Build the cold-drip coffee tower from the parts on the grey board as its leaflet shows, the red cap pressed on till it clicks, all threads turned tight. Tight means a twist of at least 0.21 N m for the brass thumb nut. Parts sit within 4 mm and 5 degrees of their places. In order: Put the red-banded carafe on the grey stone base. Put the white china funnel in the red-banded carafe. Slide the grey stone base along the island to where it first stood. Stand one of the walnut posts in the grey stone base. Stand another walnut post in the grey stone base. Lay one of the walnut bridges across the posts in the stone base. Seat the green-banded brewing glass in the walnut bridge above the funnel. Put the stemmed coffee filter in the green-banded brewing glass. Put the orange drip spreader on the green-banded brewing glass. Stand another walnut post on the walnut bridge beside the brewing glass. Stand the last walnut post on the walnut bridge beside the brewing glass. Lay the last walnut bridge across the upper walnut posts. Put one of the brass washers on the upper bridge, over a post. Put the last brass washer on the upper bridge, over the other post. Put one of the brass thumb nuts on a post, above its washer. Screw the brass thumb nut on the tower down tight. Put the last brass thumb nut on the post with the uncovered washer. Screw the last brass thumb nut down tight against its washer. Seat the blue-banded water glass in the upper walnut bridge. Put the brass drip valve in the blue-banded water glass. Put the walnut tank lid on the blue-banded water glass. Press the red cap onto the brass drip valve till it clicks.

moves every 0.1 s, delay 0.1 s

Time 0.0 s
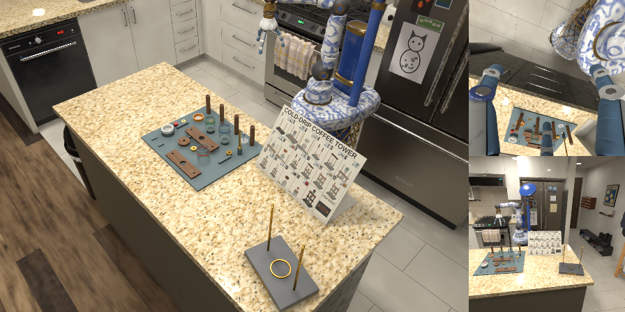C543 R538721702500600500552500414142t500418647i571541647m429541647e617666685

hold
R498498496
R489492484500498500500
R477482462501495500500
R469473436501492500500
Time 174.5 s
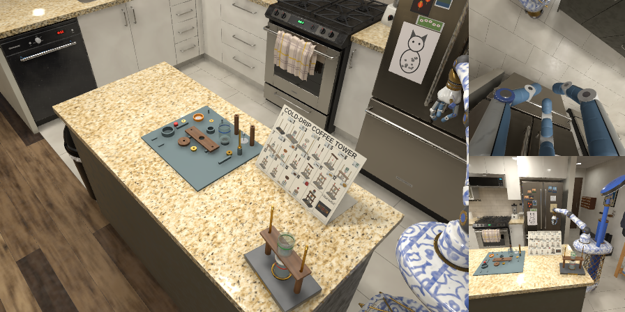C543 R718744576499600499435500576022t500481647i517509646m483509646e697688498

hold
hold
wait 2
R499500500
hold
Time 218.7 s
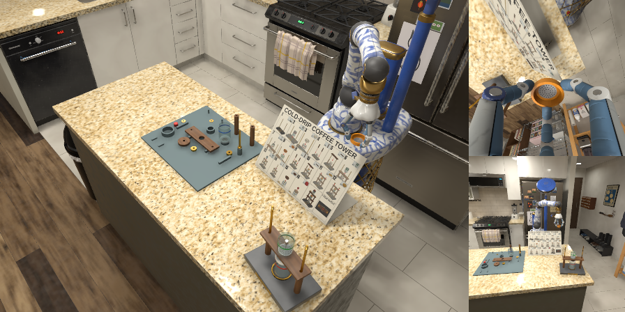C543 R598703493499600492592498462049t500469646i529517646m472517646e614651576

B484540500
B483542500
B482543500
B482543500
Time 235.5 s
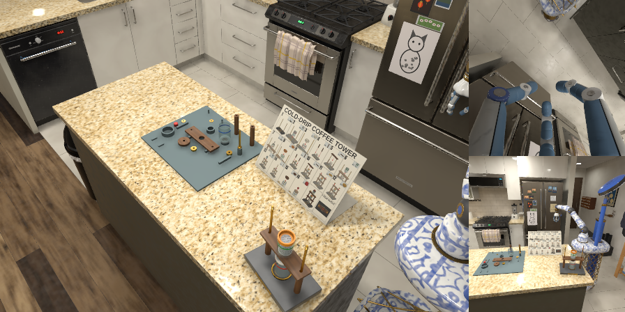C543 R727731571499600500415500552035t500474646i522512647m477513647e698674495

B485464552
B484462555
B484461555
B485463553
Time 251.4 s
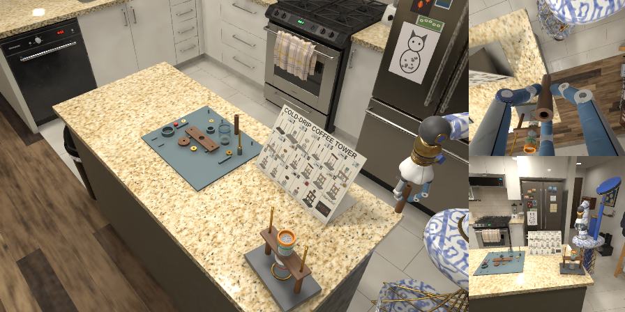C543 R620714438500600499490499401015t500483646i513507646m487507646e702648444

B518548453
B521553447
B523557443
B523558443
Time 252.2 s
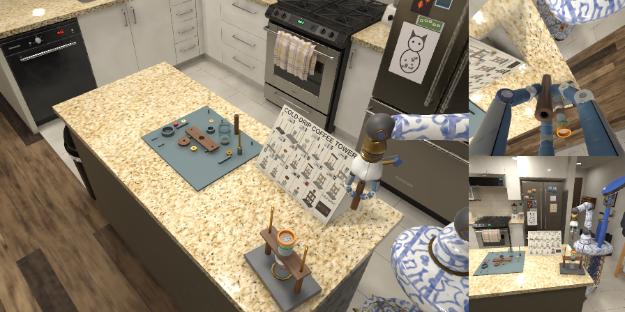C543 R588714442500600499463499407015t500483646i513507646m487507646e668648425

B508523478
B504512489
hold
hold
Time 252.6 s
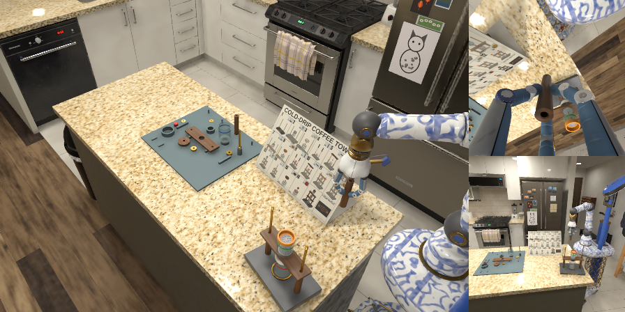C543 R580714444500600499456499410015t500483646i513507646m487507646e658648422

Rt500515492m512490493
hold
hold
hold
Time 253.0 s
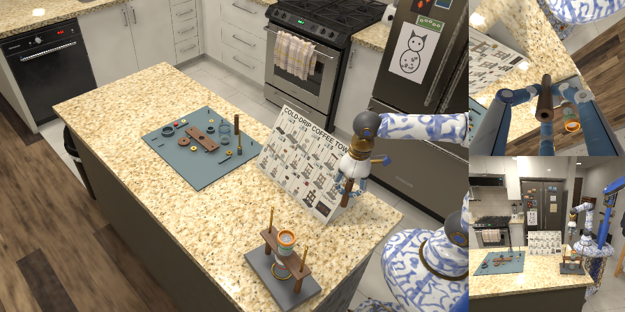C543 R580714444500600499456499410015t500483646i512507646m487507646e658648421

R493497493500498500500
R485494484500495500500
R474490473500492500500
R467487465500489500500
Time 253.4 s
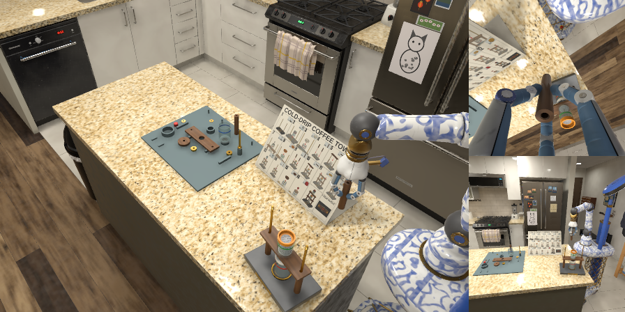C543 R578712441500600499459499409015t500483646i512507646m487507646e657648423

R460485459500486500500
R456484455499484501500
R454483454499484501500
R455483455499485501500
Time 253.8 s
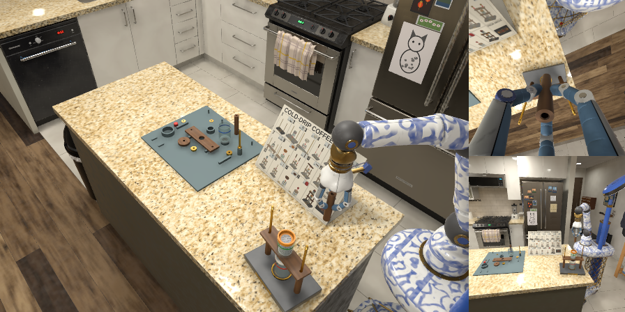C543 R559705423500600499480499402015t500483646i512507646m487507646e642651429

R459485459500487501500
R464488463500489501500
R474492471500493501500
R482495480499496501500
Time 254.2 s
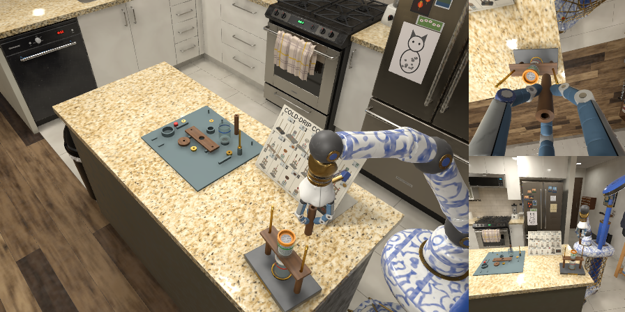C543 R543699406501600499498499400015t500483646i512507646m487507646e619662426

R492497491
R497499498500499501500i488489492m514490492
hold
hold
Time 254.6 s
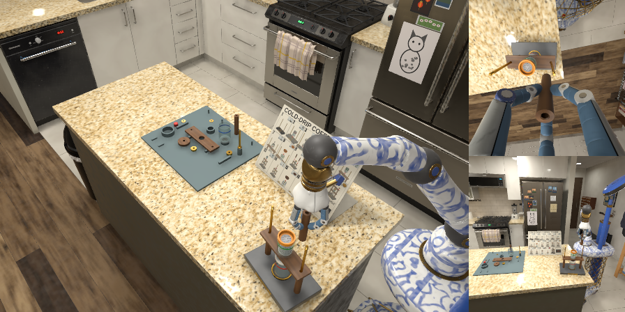C543 R540699403500600499500499400015t500483646i512507646m487507646e612667422

hold
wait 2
R501500499
R502500497
R503501495
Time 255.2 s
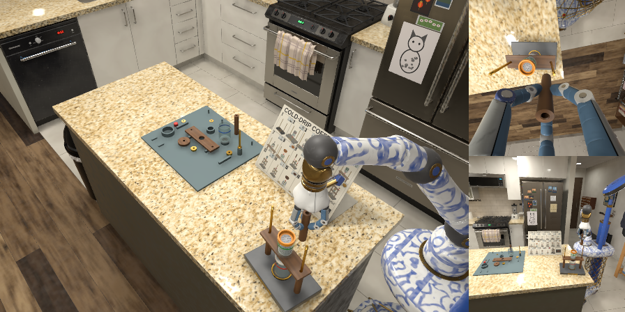C543 R540699402500600499500499400015t500483646i513507646m487507646e612667422

R503501495501500500500
R503501495
R503501495
R504501495
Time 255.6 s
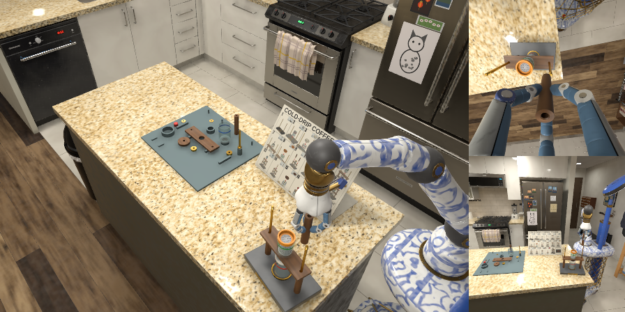C543 R541699400500600500500500400015t500483646i513507646m487507646e613666422

R504501495
R503502496
R502503497501500500500
R501505498
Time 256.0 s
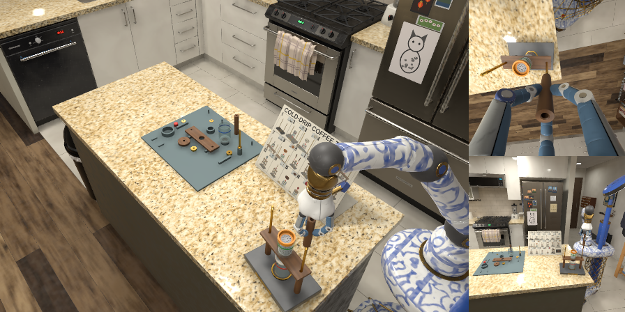C543 R542700398500600500500500400015t500483646i513507646m487507646e615665422

R501505498
R501505500
R501505500
R500505500
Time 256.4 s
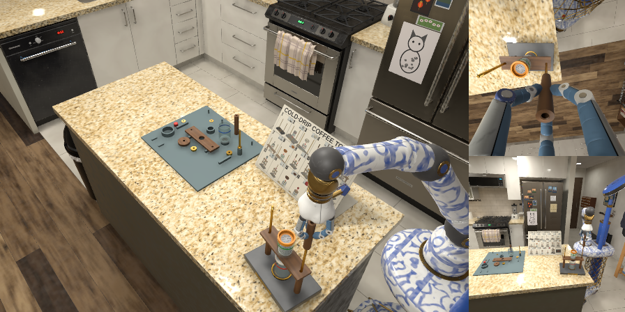C543 R542702398500600501500501400015t500483646i513507646m487507646e616664422

R500506500
R500506500
R500505500
R500505500
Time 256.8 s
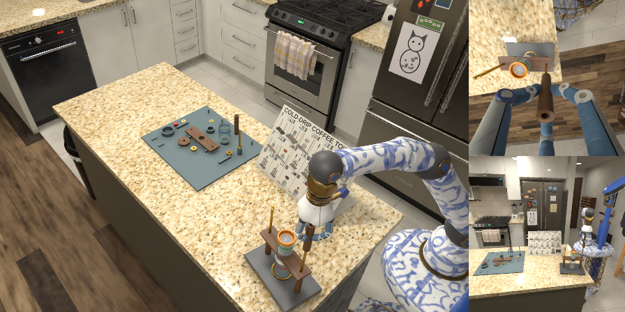C543 R542705398500600501500501400015t500483646i513507646m487507646e617664422

hold
R501502500
hold
hold
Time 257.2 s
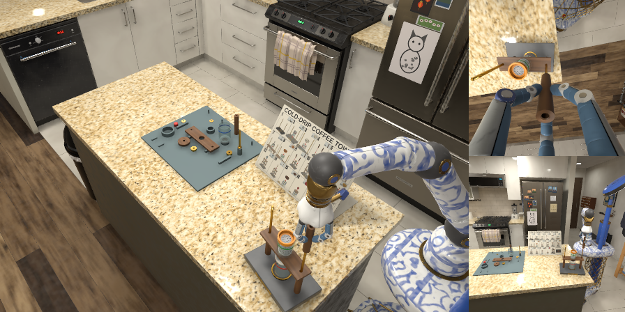C543 R542706398500600501500501400015t500483646i513507646m487507646e617663423

R500510500
R500522500t499512494i491491494m511492493
R500530500t499511495i493492496m510493495
R500533500t499510495i494493496m508494495
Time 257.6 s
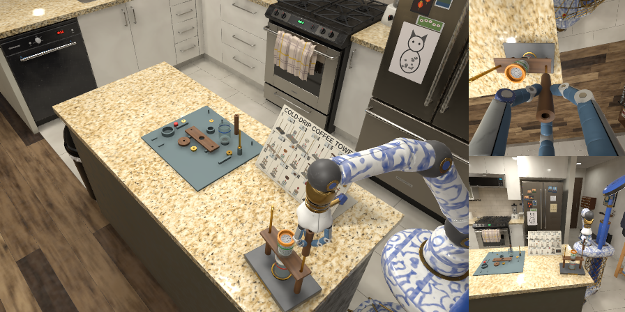C543 R542713398500600501500501400015t500483646i513507646m487507646e618663424

R501535500t500509496i495494497m507494496
R501535500m506495497
R501532500t500508497i495495497m505495497
R501527500
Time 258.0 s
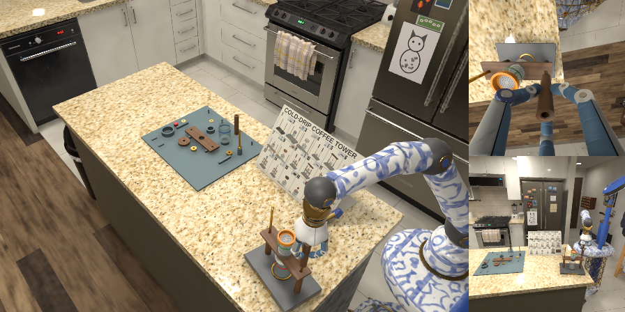C543 R542727398500600501500501400016t500482646i514507647m487507646e619663426

R501521499m505495497
R501515499i496496497
R500508500i496496498
Rt500508497m505496497
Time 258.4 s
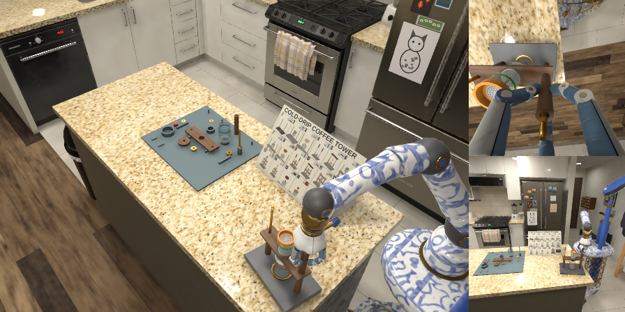C543 R542735398500600501500501400016t500482647i513507646m487507646e618663426

hold
hold
R500500500i496496498
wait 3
Rt500504498i497498499m503497499
R500501499t500501500i499500500m501500500
Rt500499500i501500500m499500500
Rt500499500i502501500m499501500
Rt500498500i502501500m498501500
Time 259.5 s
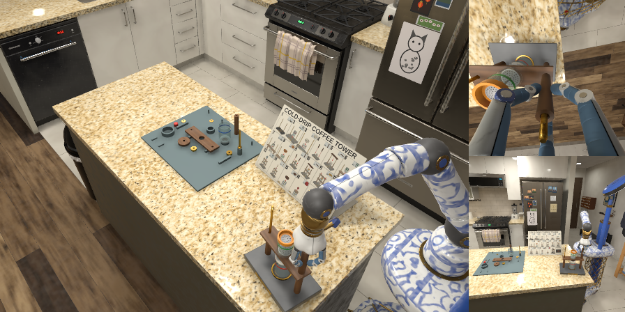C543 R542736398500600501500501400018t500481647i514508647m486508647e618663426

Rt500498500i503501500m497501500
Rt500496500i503502500m497502500
hold
Rt500500499i503502500m497502500
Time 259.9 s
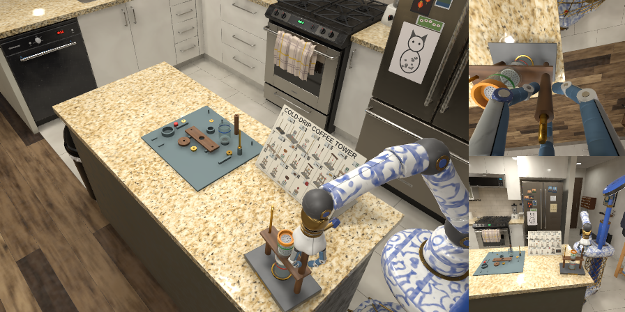C543 R542736398500600501500501400023t500478647i517509647m484509647e618663426

R500498501t500500499i503502500m497502500
R500489501t500498500i504503500m495503500
R500478500
R501470500
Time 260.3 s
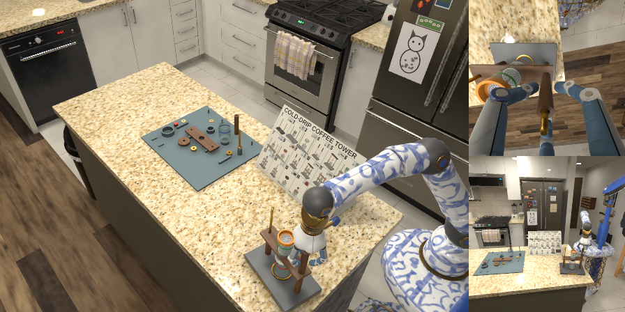C543 R542733398500600501500501400031t500476646i521511647m480512647e618663426

R501466501
R500464503500501500500
R501464506500503500500
R505466515500506499500
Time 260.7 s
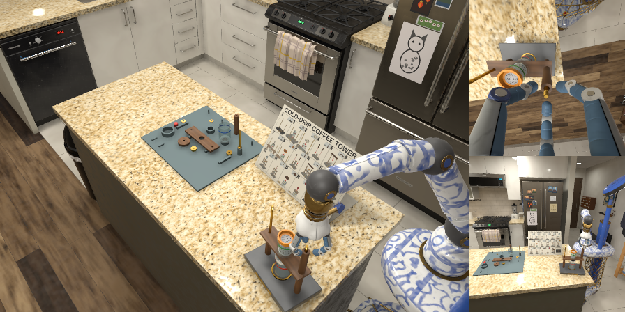C543 R542718399499600501499501400035t500475647i522513647m478513647e619662425

R511468527500509499500
R518474543500512500500
R525481554500515500500
R530488560500517500500
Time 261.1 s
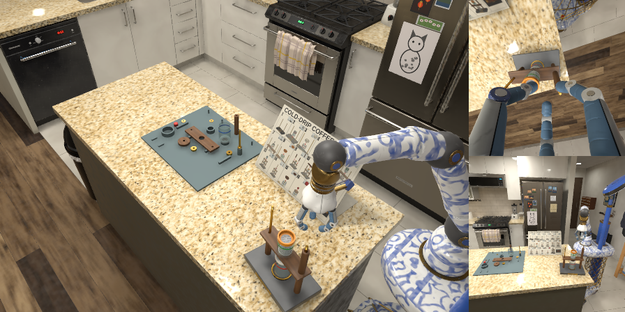C543 R548706412499600501485501401035t500475647i522513647m478513647e625659427

R533494560500517499500
R536499559501518499500
R538502559501519499500
R540504557500519499500
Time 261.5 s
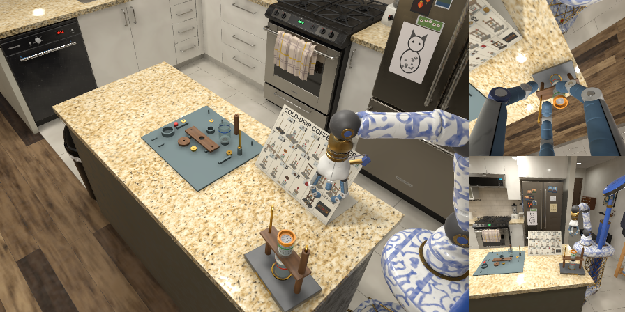C543 R563704437499600501460500408035t500475647i522513647m478513647e642652430

R542506556500519499500
R543507555501520499500
R544508554501520499500
R545510552500520499500
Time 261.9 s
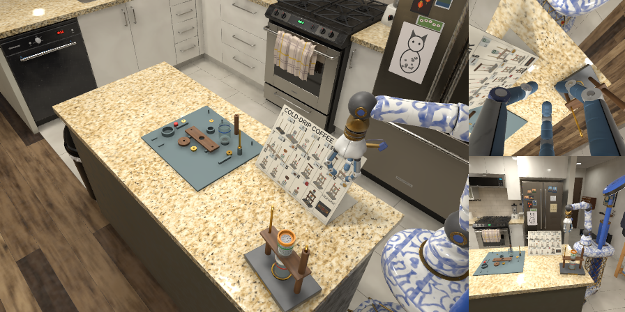C543 R581707459499600500436500423035t500475647i522513647m478513647e654649427

R546511551500521499500
R548511550501521499500
R548512549501521499500
R549512547501521500500
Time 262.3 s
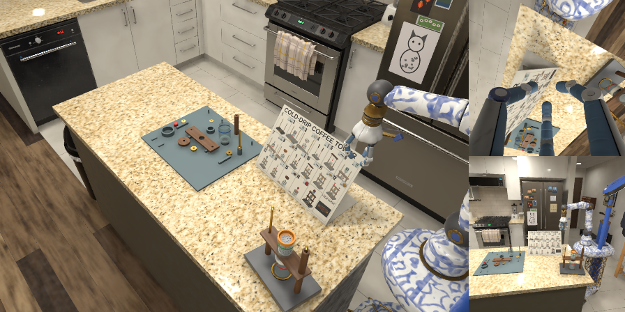C543 R598711478500600500418499442035t500475647i522513647m478513647e660648425

R549513547501521499500
R550514546501521499500
R550515546500520499500
R551515545500520499500
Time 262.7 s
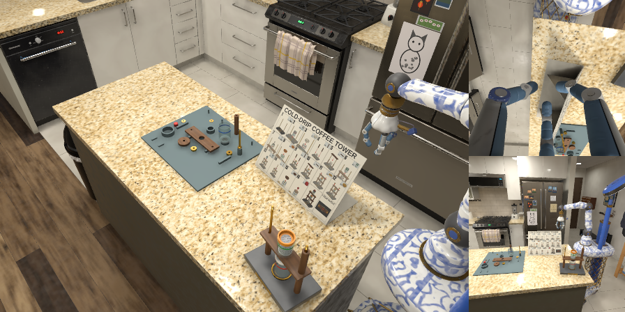C543 R619716497499600500405499470035t500475647i522513647m478513647e662648428

R552515545501520499500
R552516544501520499500
R552517543501520499500
R552517543501519499500
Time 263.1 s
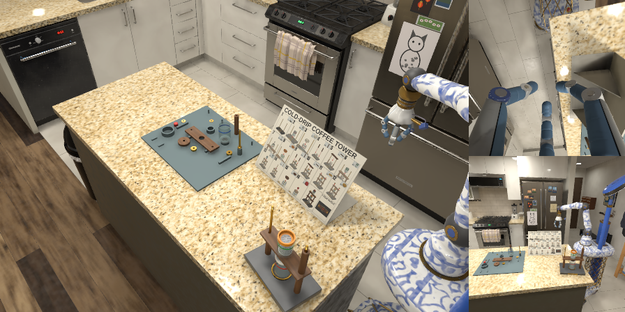C543 R644723517500600499400500502035t500475647i522513647m478513647e662649438

R552517543501518500500
R552518543501518500500
R553519543501517499500
R552519544501516499500
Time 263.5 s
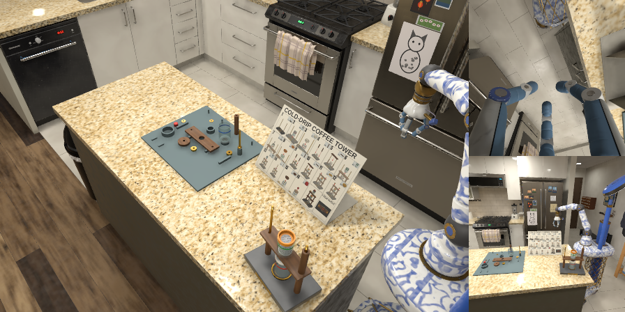C543 R666731535499600499404500528035t500475647i522513647m478513647e663654453

R553519544501516499500
R553519544501515499500
R552519543501514500500
R547518540501511500500
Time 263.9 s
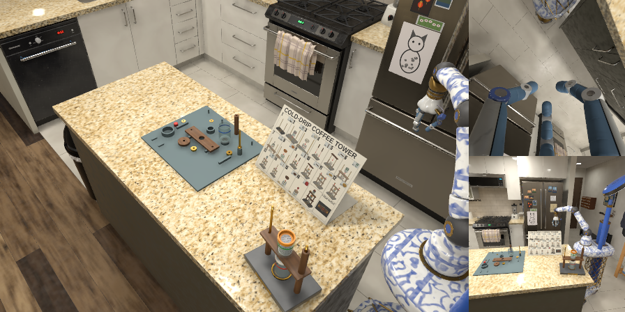C543 R688738552500600499413500549035t500475647i522513647m478513647e669665472

R542515536501509499500
R531511528501506499500
R521508520
R510504511
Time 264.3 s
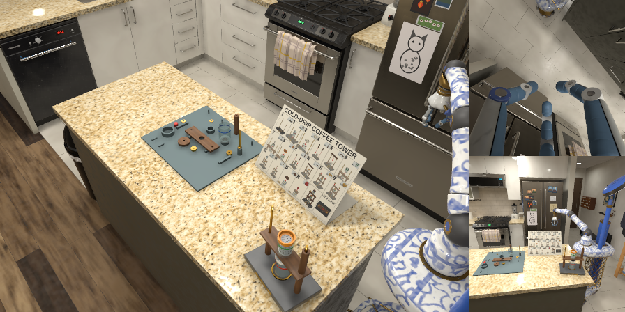C543 R703743564500600499419501558035t500475647i522513647m478513647e679683487

R503502504501500500500
hold
hold
hold
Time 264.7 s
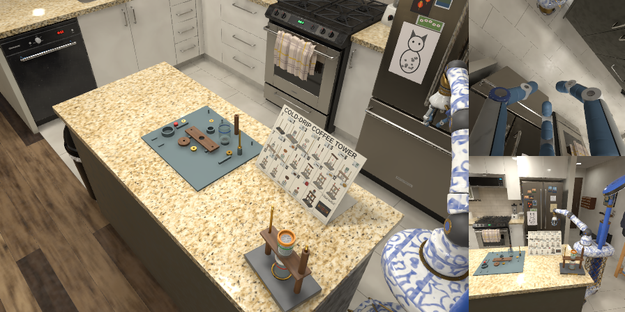C543 R706744567500600500419500559035t500475647i522513647m478513647e681687490

B499497504
B498493510
B497487517
B496482524
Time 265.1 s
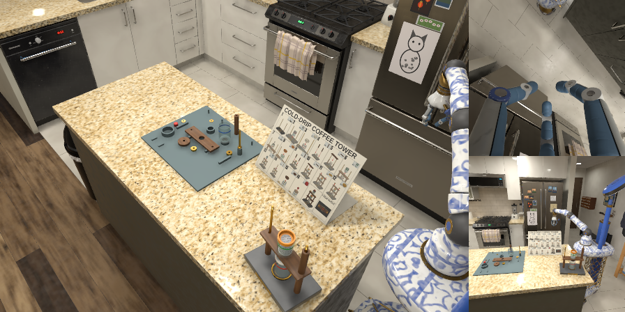C543 R705744568500600500418500557035t500475647i522513647m478513647e681687490

B494477532
B493472538
B492468544
B492464549
